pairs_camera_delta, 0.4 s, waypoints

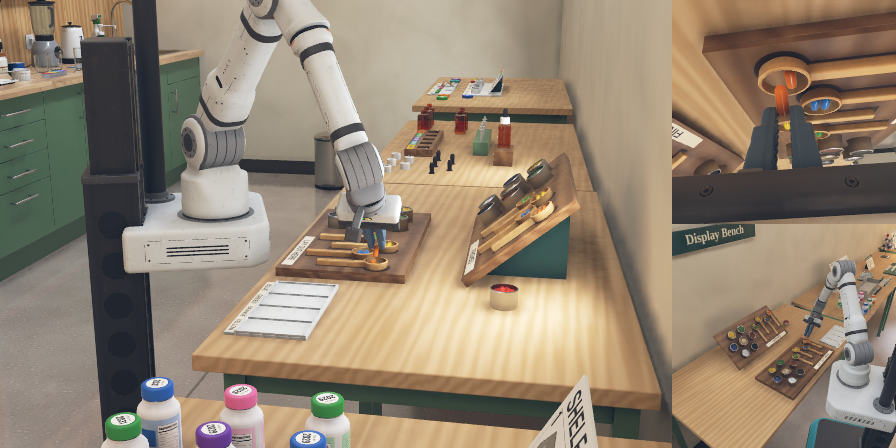R 76 33 1673, 16 58 80, -97 -6 24, 9. Base. Camera 541, -1 -97 -26

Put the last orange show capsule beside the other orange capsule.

position x=+6 y=+6 z=+7 rotation rx=+1.3 ry=-2.3 rz=-0.9 grip=-1
